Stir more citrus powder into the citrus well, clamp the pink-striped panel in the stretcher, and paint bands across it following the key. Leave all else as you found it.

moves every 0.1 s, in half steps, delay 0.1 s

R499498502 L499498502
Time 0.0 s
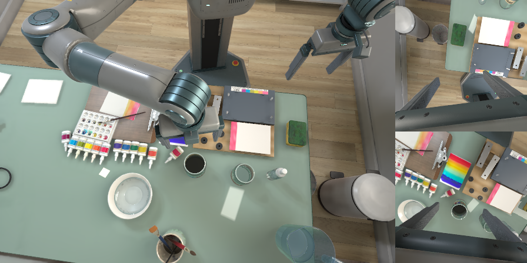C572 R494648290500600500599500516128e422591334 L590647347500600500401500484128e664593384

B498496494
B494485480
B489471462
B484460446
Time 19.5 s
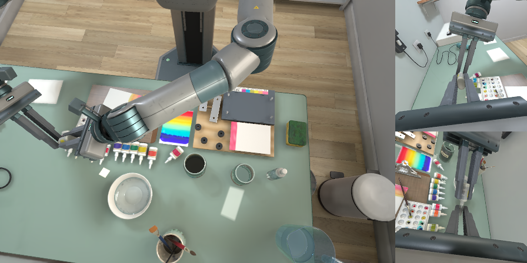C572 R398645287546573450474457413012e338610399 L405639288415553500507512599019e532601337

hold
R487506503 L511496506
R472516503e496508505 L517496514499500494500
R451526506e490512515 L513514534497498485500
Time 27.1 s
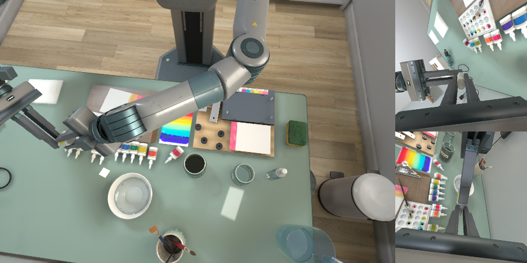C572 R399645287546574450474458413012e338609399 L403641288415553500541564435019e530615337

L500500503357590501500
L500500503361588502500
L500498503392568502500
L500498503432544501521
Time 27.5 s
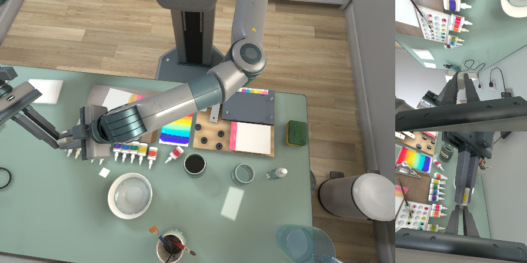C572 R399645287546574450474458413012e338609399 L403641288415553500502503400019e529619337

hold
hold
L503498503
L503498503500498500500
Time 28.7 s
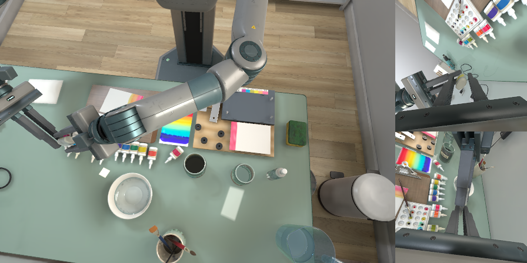C572 R399645287546573450474458413012e338609399 L403641288415553500542566438040e529616337

Re503502497 L503496503643410499500e497466500
L503496503646408499500
L503496503646408499500
L503498503646408499500
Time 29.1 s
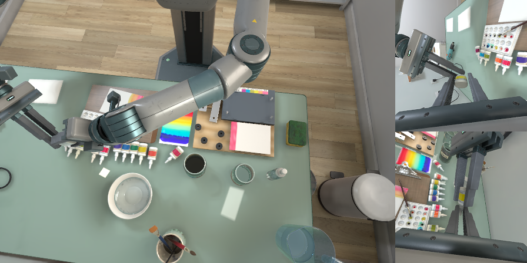C572 R399645287546573450474458413012e338609399 L403641288415553500550580532040e531610337

L503498503646408499500
L504498501646408499500
L503498503625422499500
L503498503582448501500
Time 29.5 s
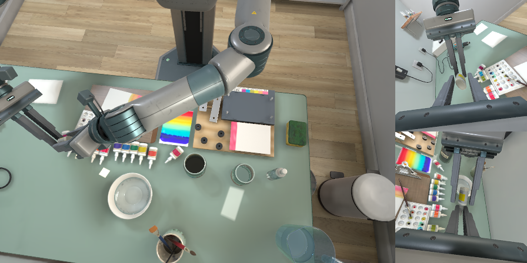C572 R399645287546573450474458413012e338609399 L403641288415553500524538590040e531605337

L503498503544472500500
L503498503
hold
hold
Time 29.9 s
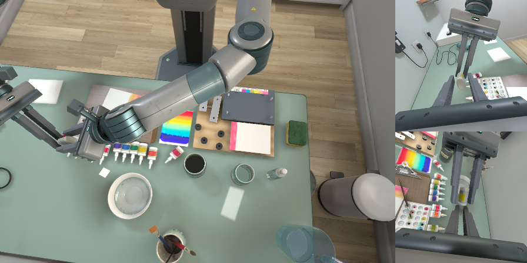C572 R399645287546573450474458413012e338609399 L403641288415553500507512599040e531603337

hold
hold
L503496503499500502496
hold
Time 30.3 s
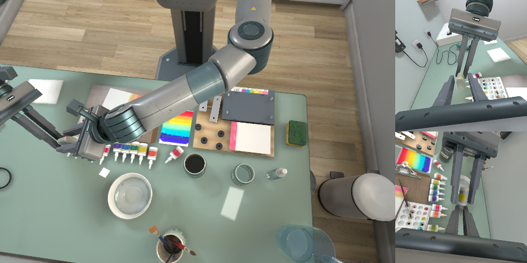C572 R399645287546573450474458413012e338609399 L403641288415553500507511599038e530602337

L503498503500500500496
hold
L502498501500500500496
hold
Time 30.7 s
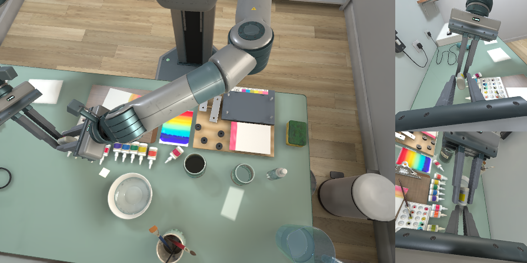C572 R399645287546573450474458413012e338609399 L403641288415553500507511599028e531603337

L503496503500500500496
hold
L503496503500500500496
hold
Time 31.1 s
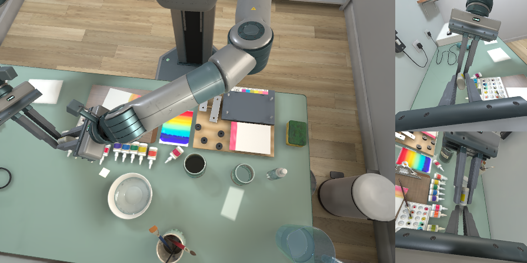C572 R399645287546573450474458413012e338609399 L403641288415553500507511599020e531602337

L503498503499500502495
hold
hold
hold
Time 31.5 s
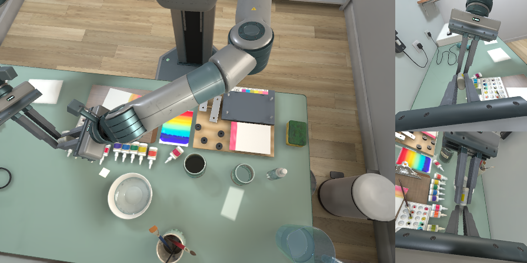C572 R399645287546573450474458413012e338609399 L403641288415553499507512599019e531603337

L502498504477514499500
L500498503439538499500
L500498503400562498500
L500498503375578501500
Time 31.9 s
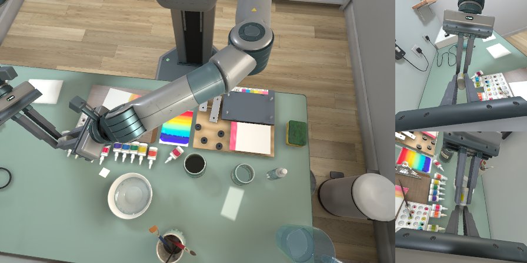C572 R399645287546573450474458413012e338609399 L403641288415553499521534592019e531604337

L503498503365586500500
L503498503361588502500
L503498503359590501500
L502498504358590502500
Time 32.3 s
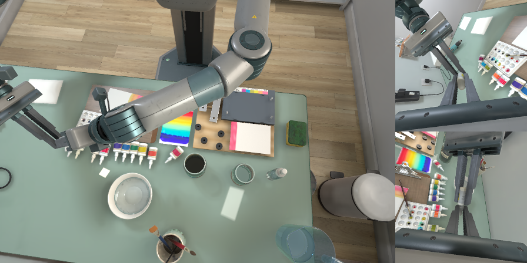C572 R399645287546573450474458413012e338609399 L403641288415553500548577542019e531608337

L502498504358590502500
L500498503358588502500
L502498504359588501500
L503498503358588500500
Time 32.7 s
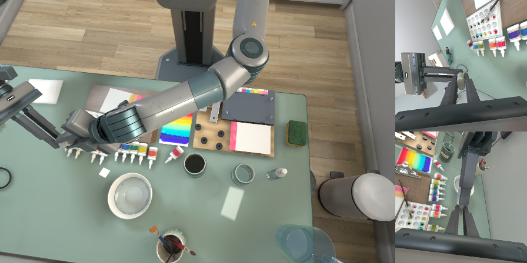C572 R399645287546573450474458413012e338609399 L403641288415553500548577458019e530614337

L503498503358590500500
L503498503357590501500
L502498501357590501500
L503498503358590502500
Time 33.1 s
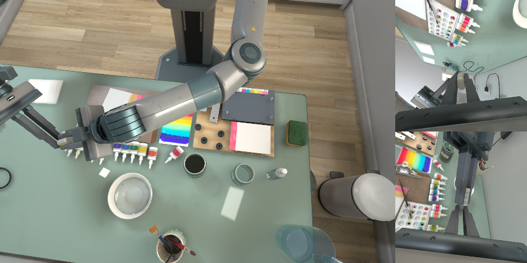C572 R399645287546573450474458413012e338609399 L403641288415553500515522404019e529617337

L503498503359590501500
L503498503358588500500
L503498503358588500500
L503498503357588501500
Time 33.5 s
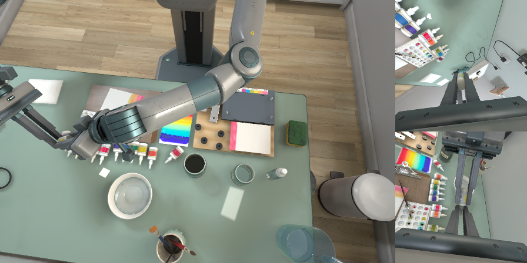C572 R399645287546573450474458413012e338609399 L403641288415553500466445424019e528621337

L503498503358590500500
L503498503358590500500
L502498501368584500500
L500498503385572501500
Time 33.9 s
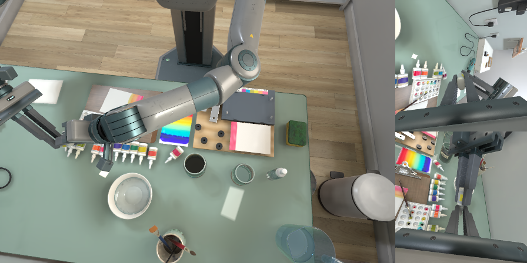C572 R399645287546573450474458413012e338609399 L403641288415553500447415500019e527624338

L502498504406558501500
L503498503429544501500
L502496504450530501500
L503496503472518500500
